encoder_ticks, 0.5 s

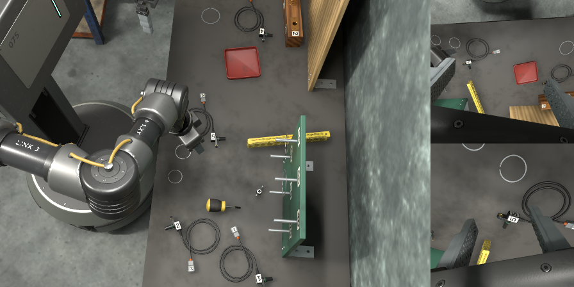R joints 95 6 -109 104 -66 -9 130, 488 -20 107, 16 11 -98, -82 56 -7, 64. L joints 136 26 -93 130 -74 42 -161, 356 151 399, 0 0 -100, 0 100 0, 110. Torso joints 753. Base. Camera 705 -430 1295, -12 33 -94, 94 34 0
3131,2119,811,3229,1299,1945,3530,64,3596,2348,985,3530,1207,2528,214,110,753,0,0,2048

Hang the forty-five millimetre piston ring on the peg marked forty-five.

3092,2061,758,3152,1292,2032,3420,64,3600,2347,986,3526,1205,2534,211,110,750,0,0,2048
